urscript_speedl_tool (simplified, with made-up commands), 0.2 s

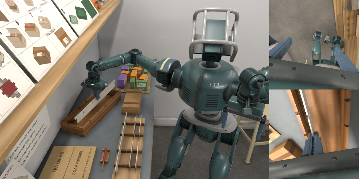R -253 813 1342, 1 100 4, -90 0 43, 2. L 369 601 739, 0 100 0, -82 0 57, 110. Base. Camera 943, -1 49 87, 100 3 0

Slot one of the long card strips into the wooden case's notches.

right: speedl(in_tool([0.003, 0.007, 0.016, 0.00, 0.00, 0.00]), a=5)
right: rq_move(255)
left: speedl(in_tool([0.000, 0.000, 0.000, 0.00, 0.00, 0.00]), a=5)
left: rq_move(0)
set_base([0.000, 0.000, 0.00])
